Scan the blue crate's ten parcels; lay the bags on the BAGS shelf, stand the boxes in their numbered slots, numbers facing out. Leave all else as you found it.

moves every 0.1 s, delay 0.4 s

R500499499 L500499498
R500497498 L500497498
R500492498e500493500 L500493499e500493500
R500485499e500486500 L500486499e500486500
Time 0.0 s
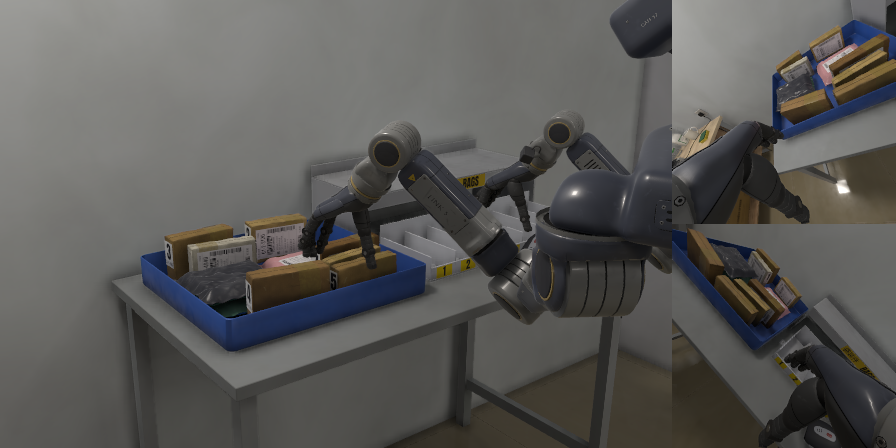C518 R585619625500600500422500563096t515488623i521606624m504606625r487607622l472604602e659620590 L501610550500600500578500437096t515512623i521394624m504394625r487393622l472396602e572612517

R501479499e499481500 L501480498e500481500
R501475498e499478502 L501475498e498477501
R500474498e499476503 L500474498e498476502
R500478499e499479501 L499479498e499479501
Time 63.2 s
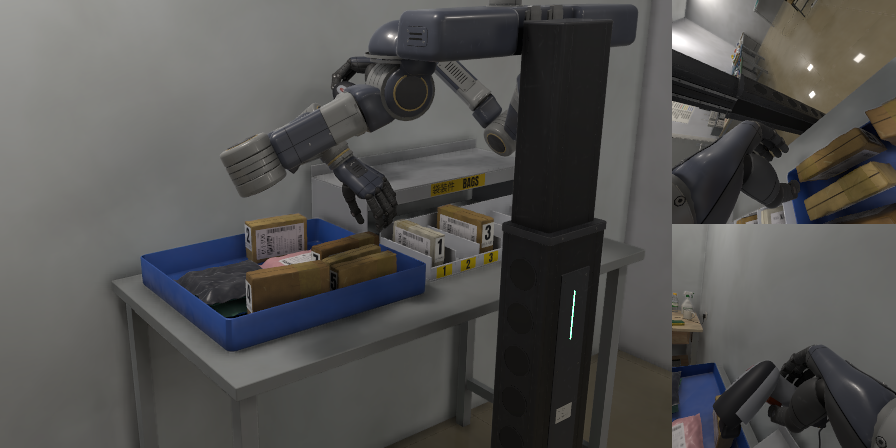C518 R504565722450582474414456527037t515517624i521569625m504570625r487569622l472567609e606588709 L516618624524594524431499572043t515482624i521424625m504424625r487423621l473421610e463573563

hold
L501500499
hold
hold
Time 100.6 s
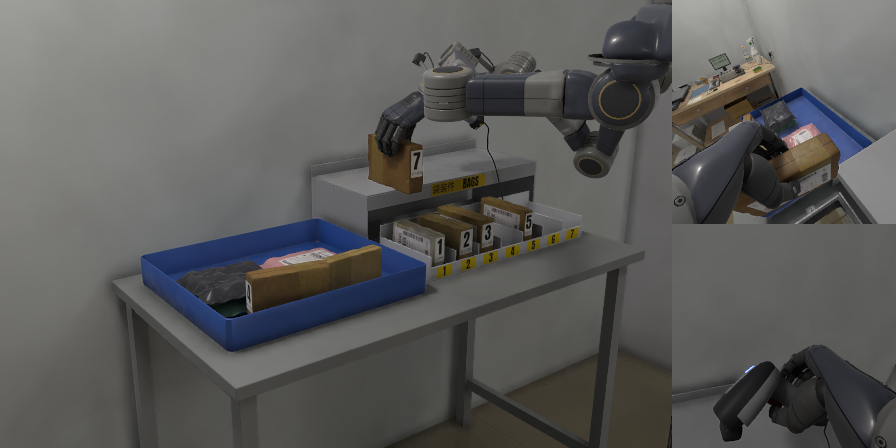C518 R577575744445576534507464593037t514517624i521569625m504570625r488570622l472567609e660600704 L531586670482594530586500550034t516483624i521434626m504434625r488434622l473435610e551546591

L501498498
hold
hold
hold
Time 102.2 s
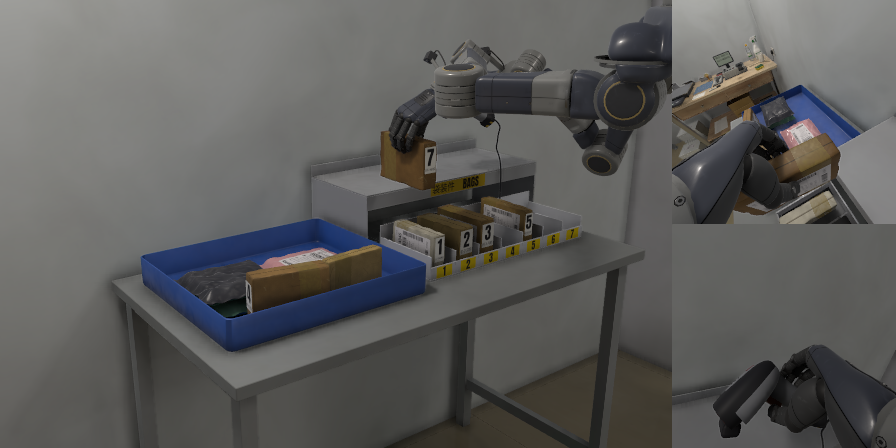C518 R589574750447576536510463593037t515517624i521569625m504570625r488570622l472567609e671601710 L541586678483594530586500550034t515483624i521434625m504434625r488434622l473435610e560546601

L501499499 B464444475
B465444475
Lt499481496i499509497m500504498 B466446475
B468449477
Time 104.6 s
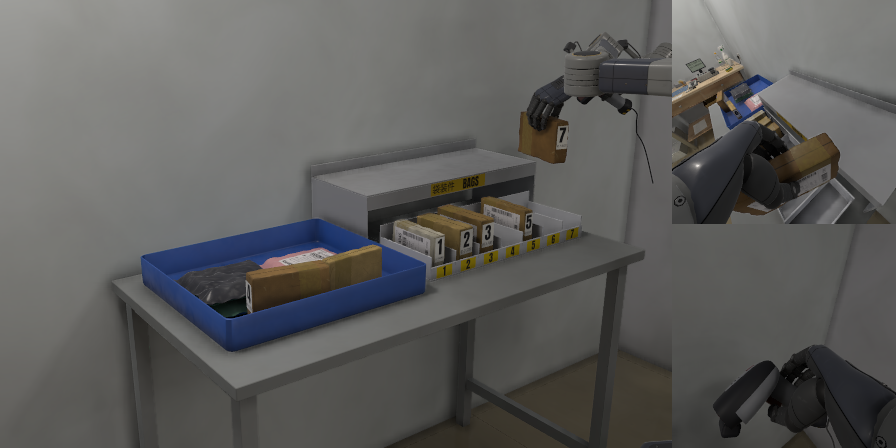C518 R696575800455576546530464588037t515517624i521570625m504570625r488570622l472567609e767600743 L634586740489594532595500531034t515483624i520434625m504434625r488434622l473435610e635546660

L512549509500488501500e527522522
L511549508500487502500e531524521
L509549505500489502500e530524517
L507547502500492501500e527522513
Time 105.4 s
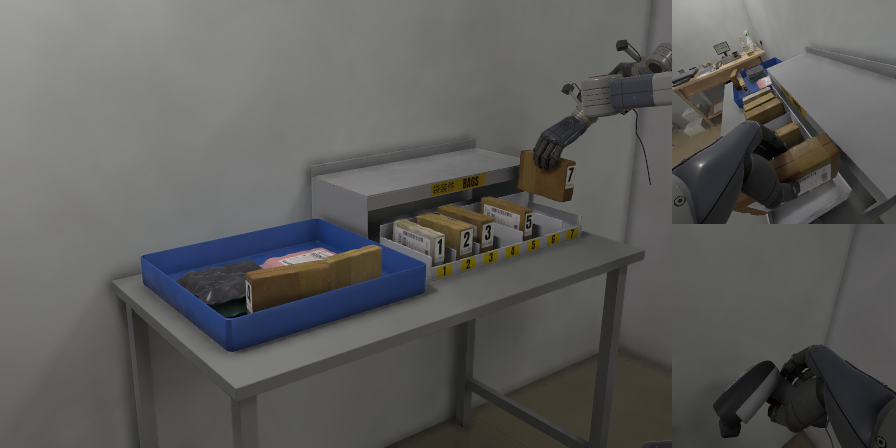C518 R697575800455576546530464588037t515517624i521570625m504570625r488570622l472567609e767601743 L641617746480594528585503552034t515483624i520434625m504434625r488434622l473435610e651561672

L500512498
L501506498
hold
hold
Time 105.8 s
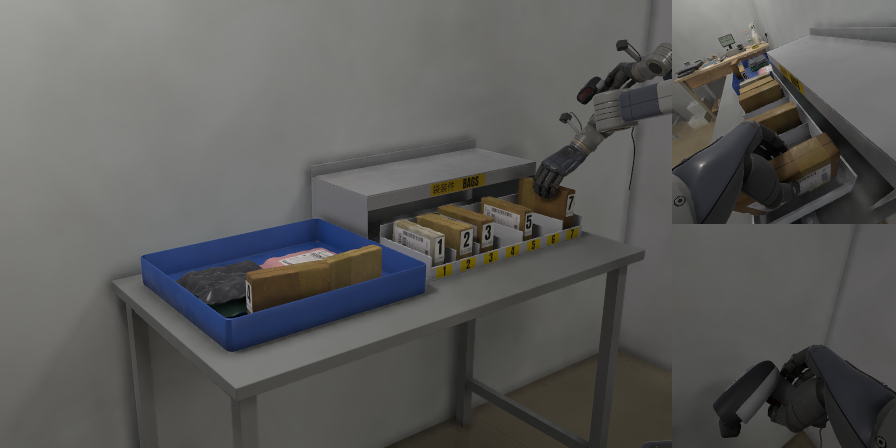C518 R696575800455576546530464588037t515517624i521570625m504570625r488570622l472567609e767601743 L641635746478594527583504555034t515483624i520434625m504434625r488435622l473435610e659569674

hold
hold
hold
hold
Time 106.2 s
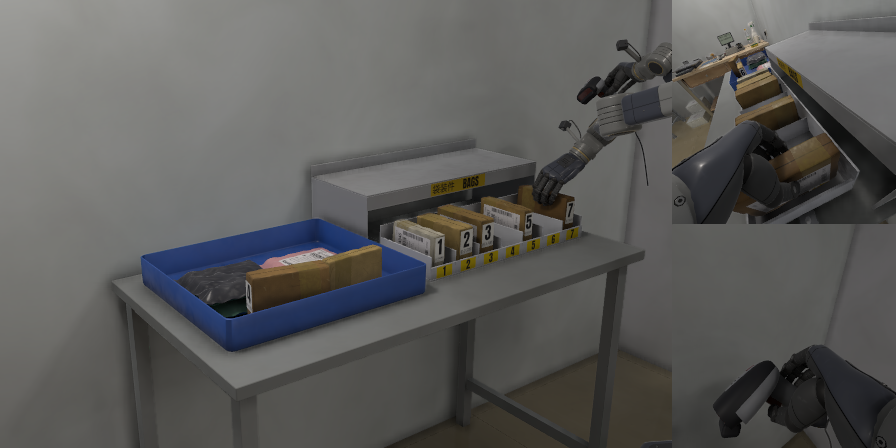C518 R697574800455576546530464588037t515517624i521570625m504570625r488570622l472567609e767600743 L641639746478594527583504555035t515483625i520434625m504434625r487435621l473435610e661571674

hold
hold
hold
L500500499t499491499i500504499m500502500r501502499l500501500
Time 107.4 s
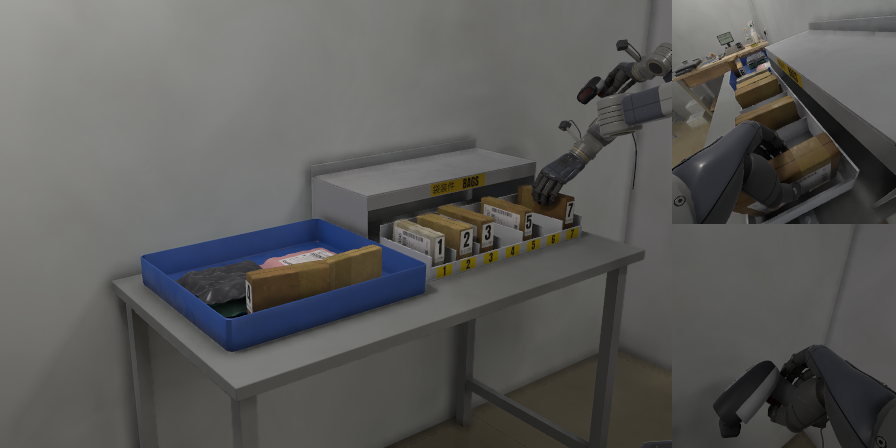C518 R697574800455576546530464588037t515517624i521570625m504570625r488570622l472567609e767601743 L641639747478594527584503555038t516485625i521432625m504432625r487433621l473434610e661571675

hold
L500494498t500498500
Rt501529492i500485496m499492498 L500486498
L500474499
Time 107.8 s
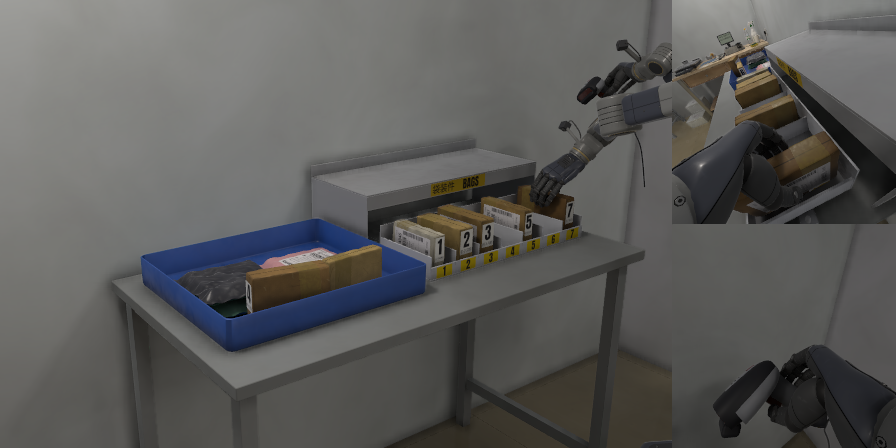C518 R697575800455576546530464588037t515517624i521570625m504570625r488570622l472567609e767601743 L641640747478594527584503555056t515490625i521419625m504420625r487421621l473419610e661571675

L500461499
L500453498e487477500
L500451498e489475501
L500458498e492480500
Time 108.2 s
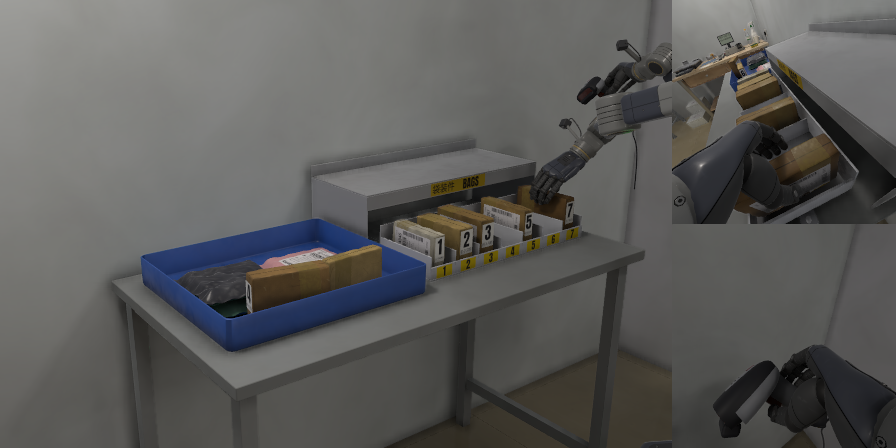C518 R697575800455576546530464588037t515517624i521570625m504570625r488570622l472567609e767601743 L641637746478594527584503555054t515488625i521419625m504419625r487419621l473416610e660570674

L501470498e496486501
L500482498
hold
hold
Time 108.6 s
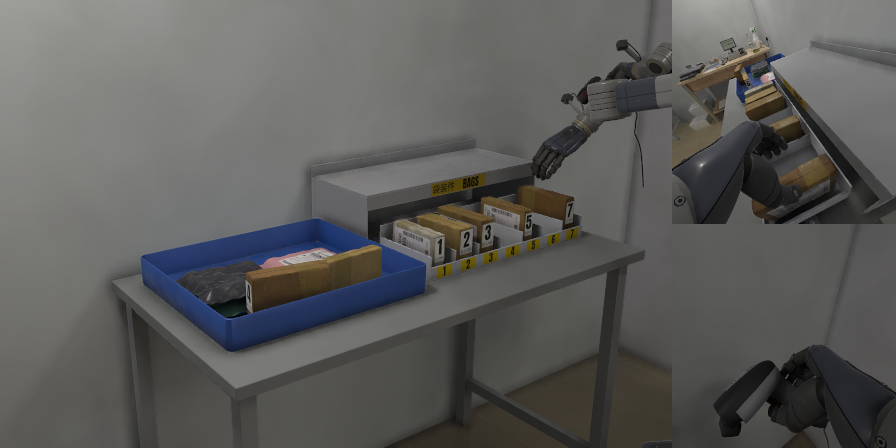C518 R696574800455576546530464588037t515518624i521570625m503570625r488570622l472567609e767600742 L641618747478594527584503555054t515487625i521419625m504419625r487419621l473416610e654561674

hold
hold
hold
hold
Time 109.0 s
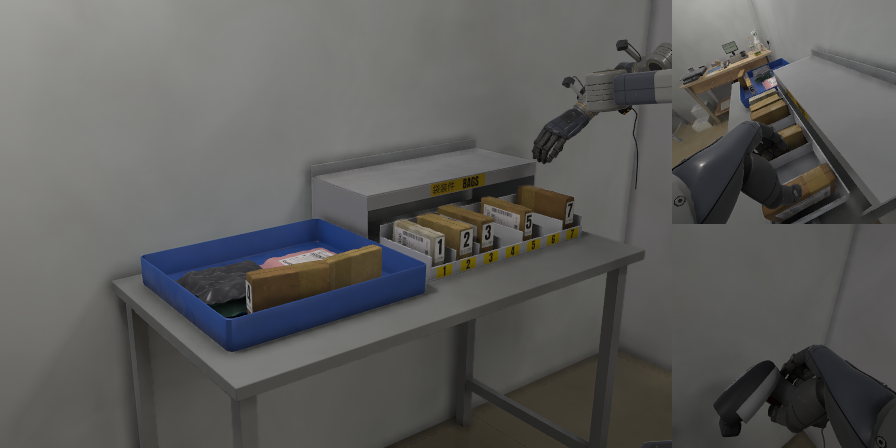C518 R697575800455576546530464588037t515518624i521570625m503570625r488570622l472567609e767601743 L641609746478594527584503555054t515487625i521419625m504419625r487419621l473416610e652557674

hold
hold
B502503500
B507510500
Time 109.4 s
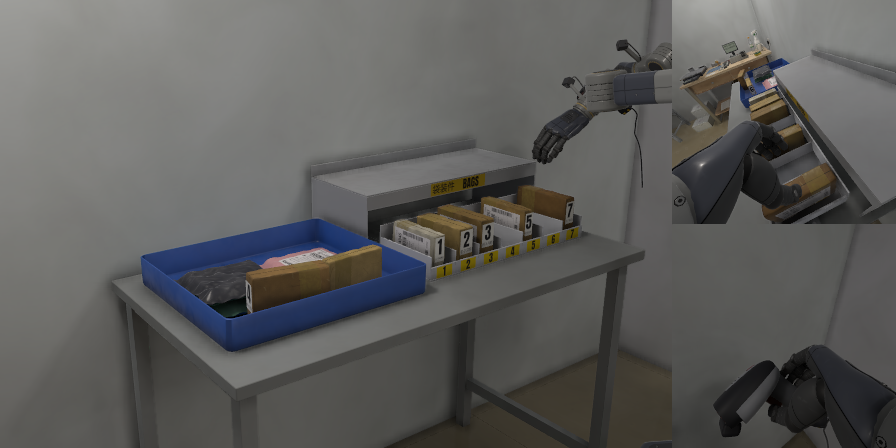C518 R697574800455576546530464588037t515518624i521570625m503570625r488570622l472567609e767601743 L641610746478594527584503555054t515487625i521419625m504419625r487419621l473416610e653557674

B514518500
B521527499
B527535499
B532541499
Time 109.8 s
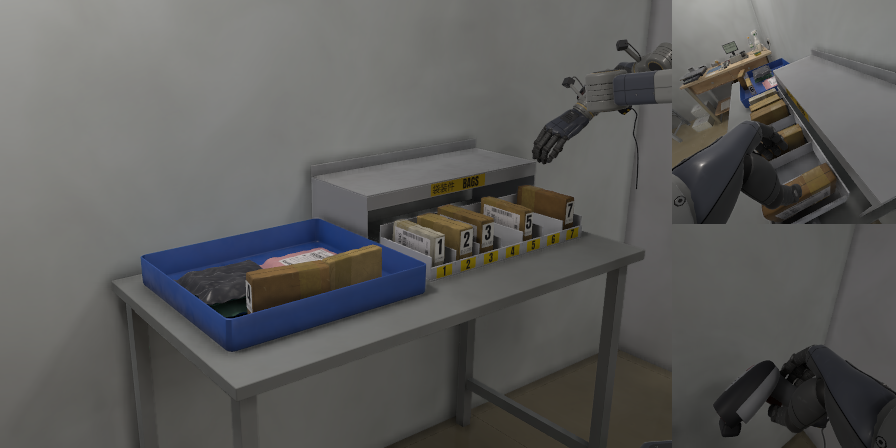C518 R696575800455576546530464588037t515518624i521570625m503570625r488570622l472567609e767601742 L641610746478594527583504555054t515487625i521419625m504419625r487419621l473416610e652557674

B536546500
L502499498 B538549500
B540551499
B540552499
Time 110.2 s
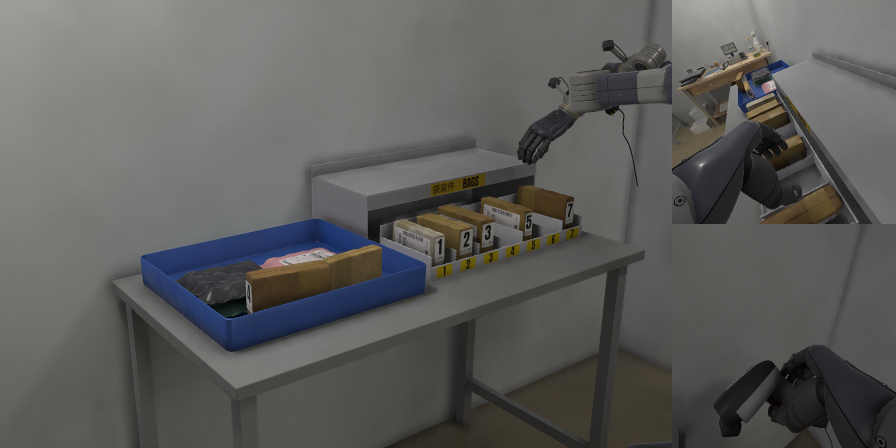C518 R686574798455576546530464588037t515518624i521570625m503570625r488570622l472567609e753600740 L631610744478594527584504555054t515487625i521419625m504419625r487419621l473416610e638557671

B539551499
B537548499
B535544499
B531540499
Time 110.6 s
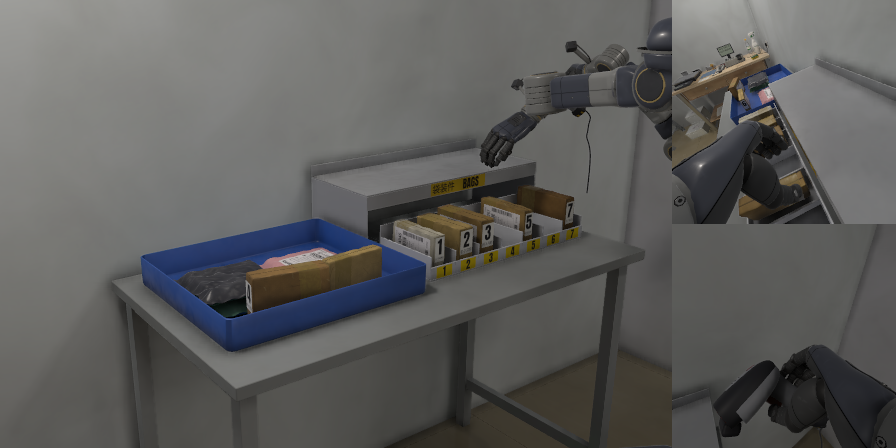C518 R660575792455576546530464588037t515518624i521570625m503570625r488570622l472567609e727600734 L605610738479594527584503555054t515487625i521419625m504419625r487419621l473416610e612557665

Rt500528492m501492497 B526533500
B520525500
B513517500
B506509500
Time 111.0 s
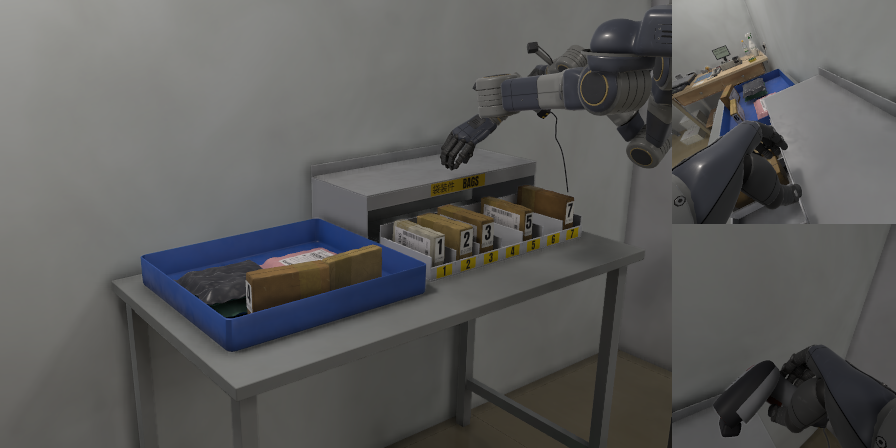C518 R630574785456576547530464588037t515518624i521570625m503570625r488570622l472567609e701601727 L575610732479594527584503554054t515487625i521419625m504419625r487419621l473416610e586557660

hold
hold
hold
hold
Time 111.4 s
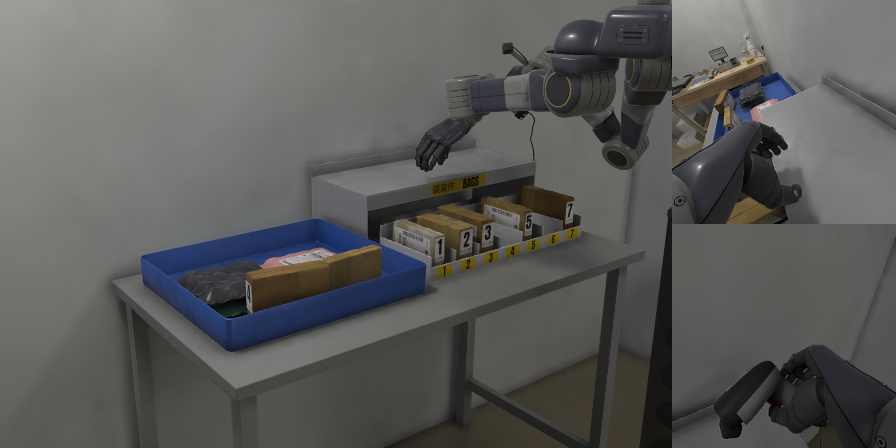C518 R615574782456576547530463588037t514518624i521570625m503570625r487570622l472567609e687601724 L560610729479594527584503554054t515487625i521419625m504419625r487419621l473416610e571557656

hold
hold
hold
hold
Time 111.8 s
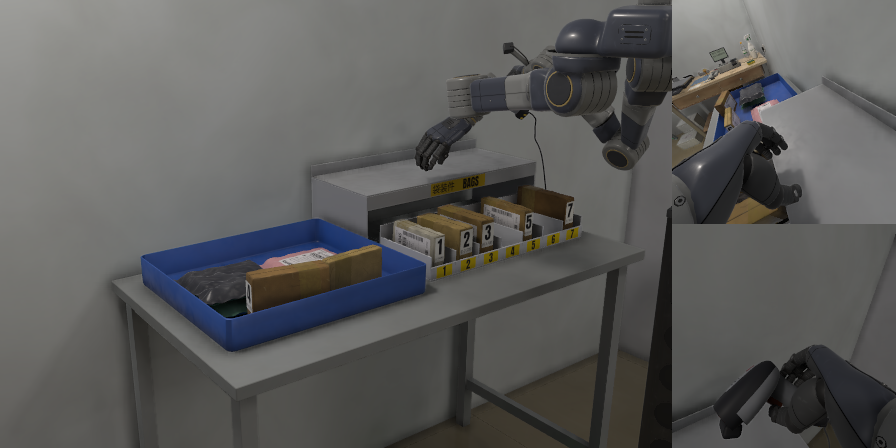C518 R616574782455576547530464588037t514518624i521570625m504570625r487570622l472567609e686601724 L561609729478594527584504554054t515487625i521419625m504419625r487419621l473416610e571557656

hold
hold
R499499495500499500500 L492500491500498500500t500502500i500499500m500498500r500498500l500498499
R499499491500497499500 L482501482500496500500t500503500i500497500m500497500r500497500l500497499
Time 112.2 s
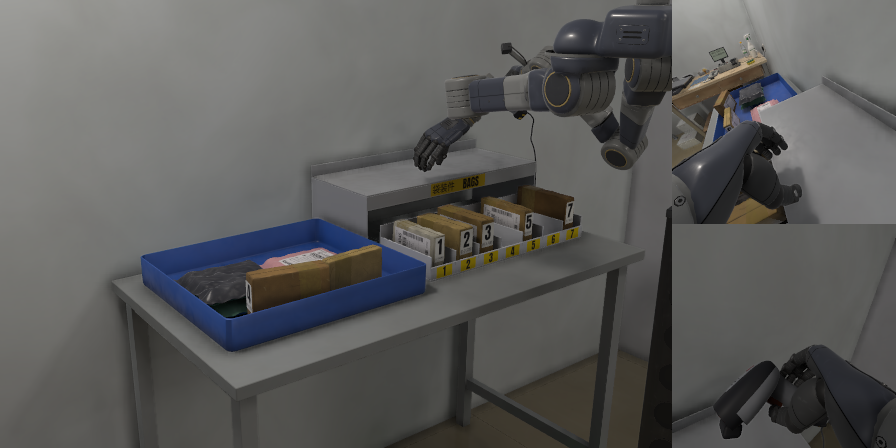C518 R615574782456576547530464588037t514518624i521570625m504570625r487570622l472567609e686600724 L560610729479594527584503554054t515487625i521419625m504419625r487419621l473416610e570557656

R499499486500495498500 L471501471501494500500r500497500
R498499481500492498500 L463502463501493500500e468502473
R496499476499490497500 L459503459500491499500
R494498473499488497500t502529493r500496500 L460502458500491499500
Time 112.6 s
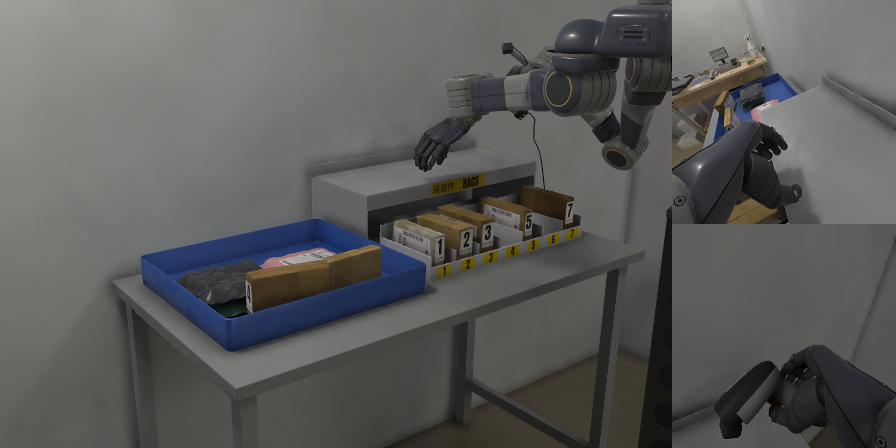C518 R615575782455576546530464588037t514518624i521570625m504570625r487570622l472567609e686601724 L559610728478594527583504555054t515488625i521418625m504419625r487418622l473416610e569558655

R493497473500486497500 L462503458500491500500
R492496473501486498500e505500499 L463503457500491500500e477503467
R490495473501486498500r500495499e504499501 L464503456500491500500e479501466
R489494473501486499500e502498501 L464503456500491500500e482502465
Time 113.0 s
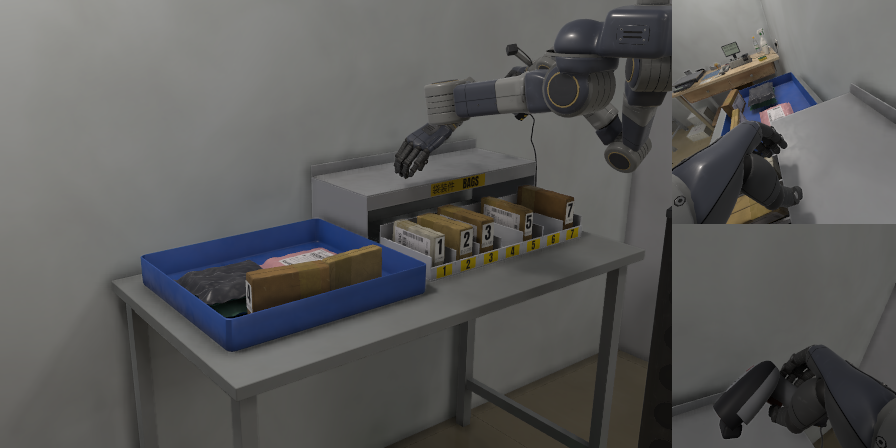C518 R614575774453578541518463591037t514518624i521570625m504570625r487570622l472567609e687602722 L544611713476594525577503564059t515490625i521416625m504416625r487416621l473414609e556559644

R488493473501486499500 L465504455500491500500e485504465
R487493474501485499500 L466504454500491500500e487503465
R486492475502485499500 L468504454500490500500e490503466
R485492477502485500500 L469504454500488500500e493504468
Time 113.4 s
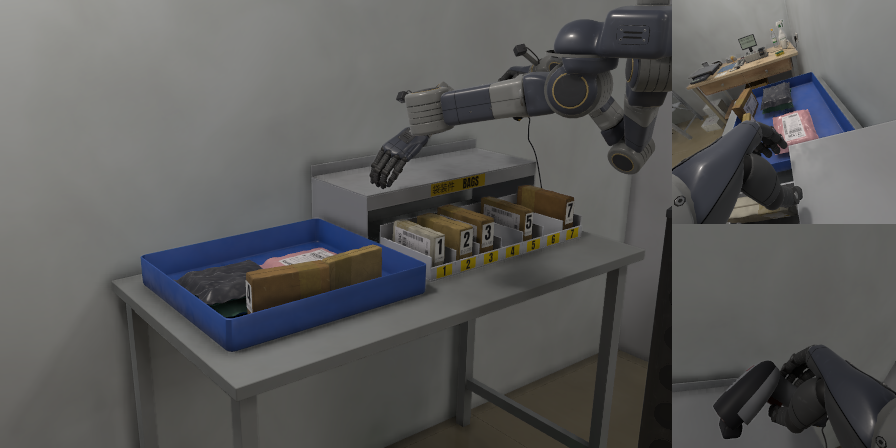C518 R610574762449580531497462593037t514518624i521570625m504570625r487570622l472567609e689603721 L527612695473594522568502574059t515490625i521416625m504416625r487416621l473414609e546561628

R483492479502485501500 L470504453500485500500e495503472
R482490481502485501500 L472505453500483500500e497503475
R480489484502484501500 L473505452500481500500e498503477
R478489487502484502500 L473505451500480500500e499503479
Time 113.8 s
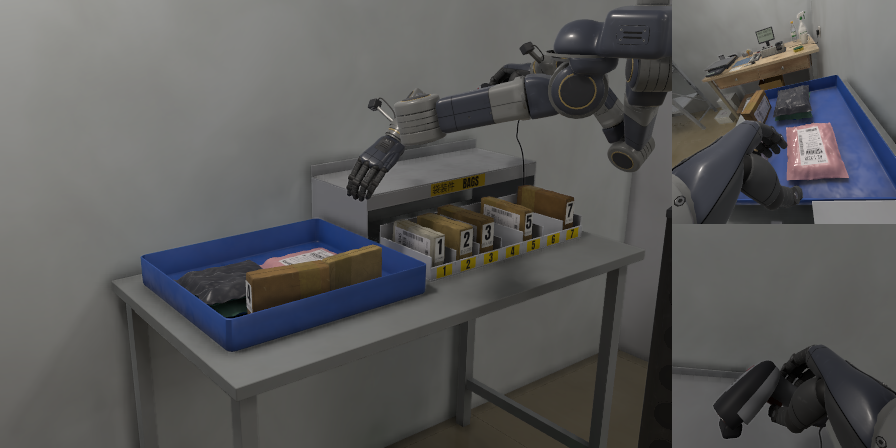C518 R604571751444580521477460589037t514518624i521570625m504570625r487570622l472567609e689601723 L511614675470594518556502583059t515490625i521416625m504416625r487416621l473414609e540563612

R477489490502485502500 L474504451500481500500e500503480
R477487491502486503500 L475504451500481500500e501503481
R477487494502486503500 L477505450500480500500e502503482
R476487496502487503500 L478506449500480500500e502502484
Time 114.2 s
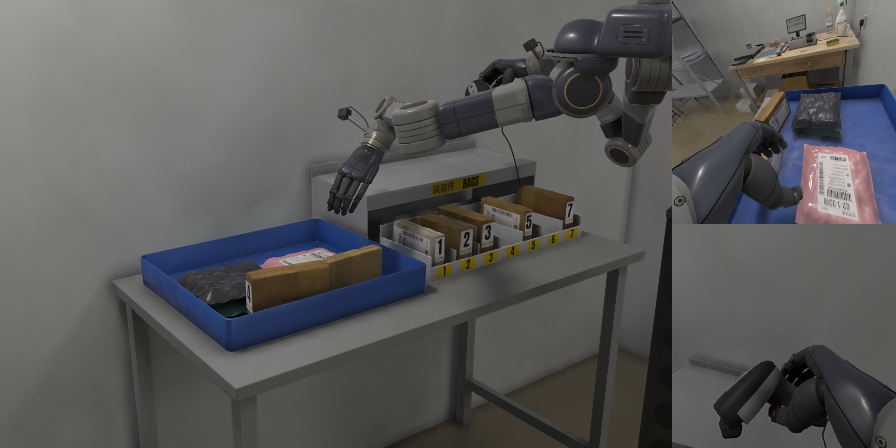C518 R595567742440579510457458579037t514518624i521570625m504570625r487570622l472567609e688599726 L498617654467594510534501594059t515490625i521416625m504416625r487416621l473414609e538564599

R476486499502488504500 L479506448500481501500e501501486
R477486500502488505500 L479505448501481501500e501500487
R481487501502490504500 L480505448501481500500e501500491
R485489501501492503500 L482505450500482500500e501499495
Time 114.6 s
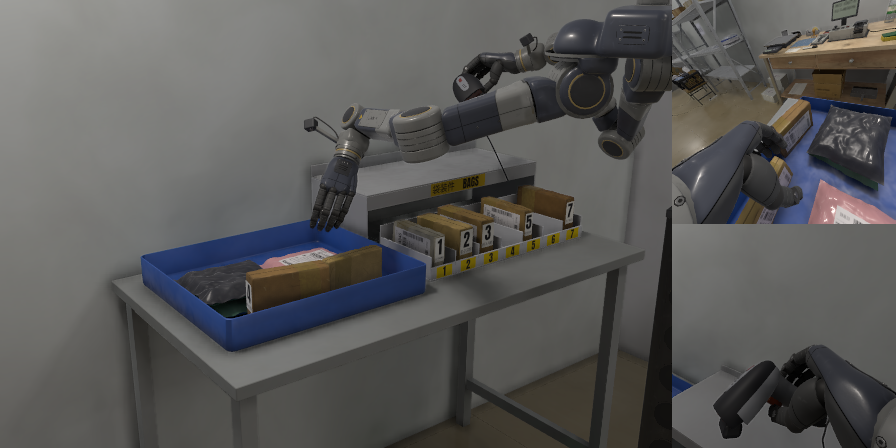C518 R584563738437577498441454567037t514518624i521570625m504570625r487570622l472567609e685594731 L487619632466594501505501600059t515490625i521416625m504416625r487416621l473414609e538565590

R490492501501494503500 L487504460500486500500
R495495501 L492502472500490500500
R499498500500499501500 L497500486500495501500
hold
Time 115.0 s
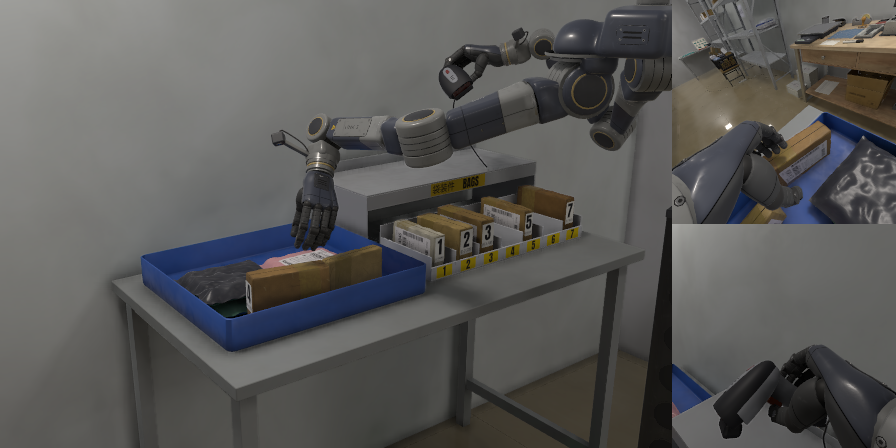C518 R574557738434574489433448554037t514518624i521570625m504570625r487570622l472567609e680589735 L477622609467594492475500597059t515490625i521416625m504416625r487416621l473414609e539566584

R502499500
hold
hold
hold
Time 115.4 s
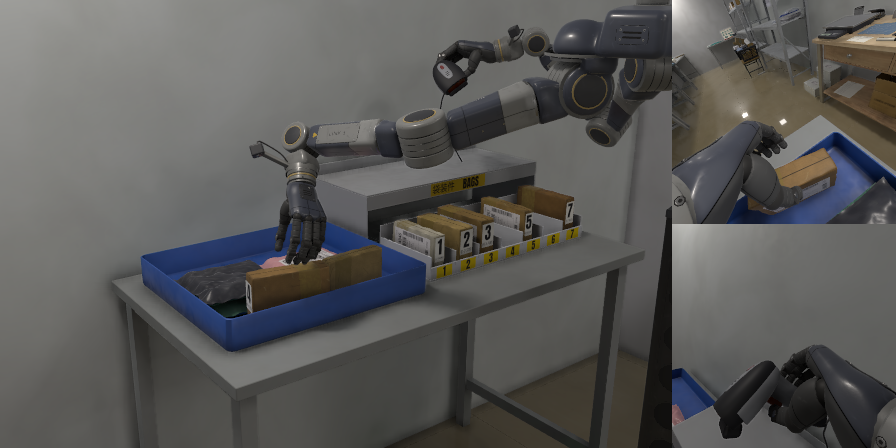C518 R570555738433573486432446549037t514518624i521570625m504570625r487570622l472567609e679588736 L473624596469594487460500592059t515490625i521416625m504416625r487416621l473414609e539565583

Rt503529493r501494498
R502500500 L502499501
hold
Rt501529493r500496499
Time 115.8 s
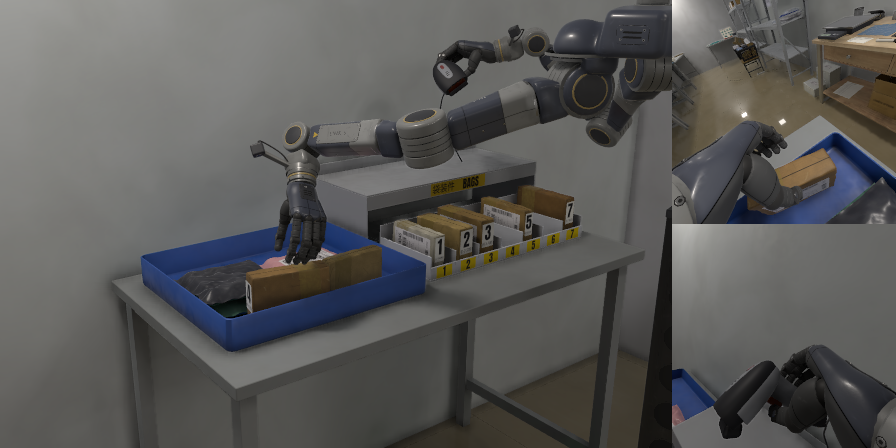C518 R570555738433573486432446549037t514518624i521570625m504570625r487570622l472567609e679588736 L473624596468594487460500592059t515490625i521416625m504416625r487416621l473414609e539566582

hold
hold
L501505499
L502511500500499499500
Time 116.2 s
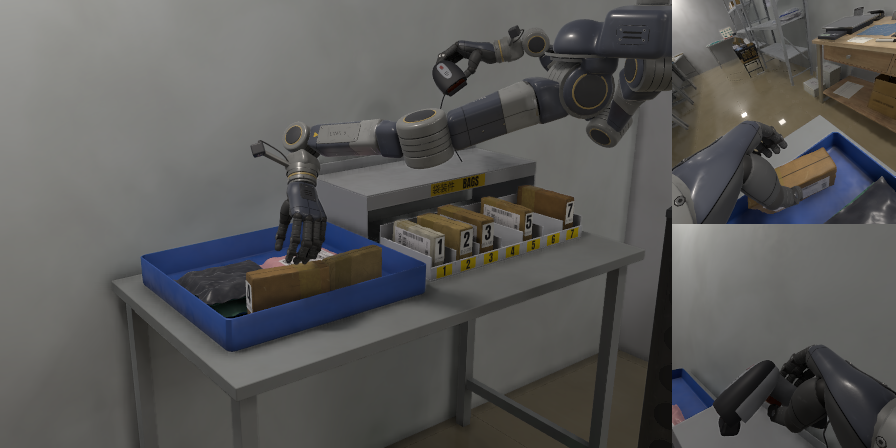C518 R570555739433573486432446549037t516518624i521570625m504570625r487569622l472567609e679588736 L473624596468594487460500592059t515490625i521416625m504416625r487416621l473414609e539566583

L502517500
L502521500
L501522500
L501520499
L502514499
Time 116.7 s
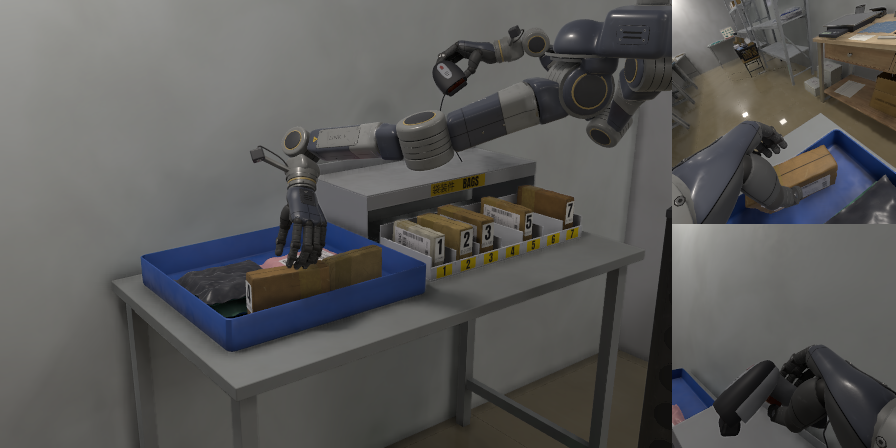C518 R570555738433573486432446549037t516518624i521570625m504570625r487569622l472567609e679588736 L473627596469594486459500591059t515490625i521416625m504416625r487416621l473414609e539567584

L502509499
hold
L501500500
Lt500496500i500504500m500504500r500504500l500506500
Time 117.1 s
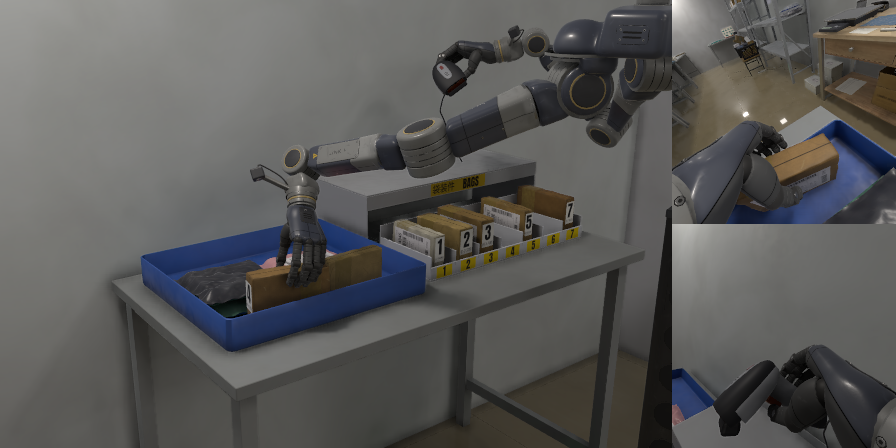C518 R570555739433573486432446549037t516518624i521570625m504570625r487569622l472567609e679588736 L473637596469594486460500591059t515490625i521416625m504416625r487416621l473414609e540571587

Rt500529492i500484495m501492498 L502499500t500495500i500505500m500505500r500505500
Lm500505500r500505500l500506500
Lt500496500i500505500m500505500r500505500l500506500
Lt500496500i500505500m500505500r500505500l500506500
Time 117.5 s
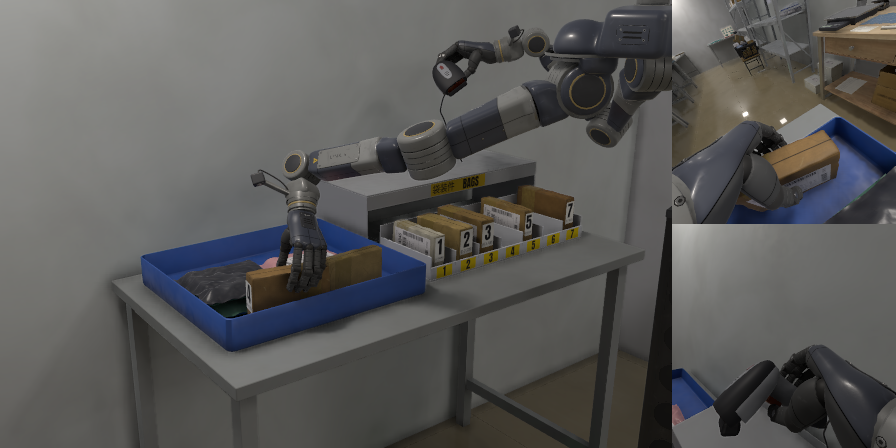C518 R570555739433573486432446549037t516518624i521570625m504570625r487569622l472567609e679588736 L473639596469594486459500591059t515490625i521416625m504416625r487416621l473414609e541572588

Lt500496500i500505500m500505500r500505500l500506500
Lt500495500i500505500m500505500r500505500l500506500
Lt500495500i500505500m500501500r500505500l500506500
Lt500500499i500505500r500505500l500500501
